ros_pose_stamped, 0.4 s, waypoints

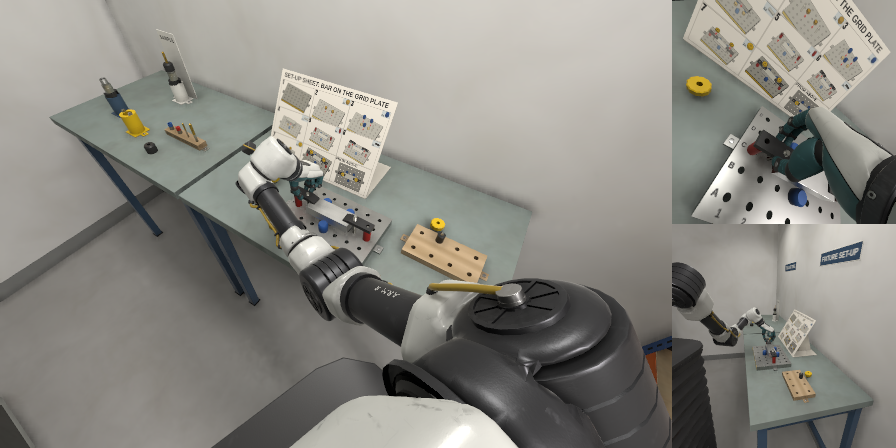R 597 -322 93, 0 0 -100, 36 -93 0, 22, tips 15 28 124, 24 65 125, 7 65 125, -10 43 56, -22 42 51. Base. Head -35 50. Camera 56 -48 679, 52 -37 -77, -58 -81 0
pose: {position: {x: 0.5974, y: -0.3224, z: 0.0932}, orientation: {x: -0.983, y: -0.183, z: 0.000, w: 0.002}}
gripper: {position: 0.0223}
thumb: {thumb_x: 0.0150, thumb_y: 0.0278, thumb_z: 0.1240}
index: {index_x: 0.0241, index_y: 0.0651, index_z: 0.1254}
middle: {middle_x: 0.0066, middle_y: 0.0651, middle_z: 0.1254}
ring: {ring_x: -0.0101, ring_y: 0.0432, ring_z: 0.0558}
little: {little_x: -0.0220, little_y: 0.0417, little_z: 0.0512}
base: {forward: 0.0000, left: 0.0000, turn_left: 0.000}
head: {pan: -0.619, tilt: 0.879}

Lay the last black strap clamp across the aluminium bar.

pose: {position: {x: 0.5976, y: -0.3227, z: 0.0842}, orientation: {x: -0.983, y: -0.183, z: 0.000, w: 0.002}}
gripper: {position: 0.0078}
thumb: {thumb_x: 0.0173, thumb_y: 0.0519, thumb_z: 0.1159}
index: {index_x: 0.0216, index_y: 0.0518, index_z: 0.1213}
middle: {middle_x: 0.0052, middle_y: 0.0526, middle_z: 0.1199}
ring: {ring_x: -0.0103, ring_y: 0.0435, ring_z: 0.0556}
little: {little_x: -0.0213, little_y: 0.0409, little_z: 0.0519}
base: {forward: 0.0001, left: 0.0001, turn_left: 0.000}
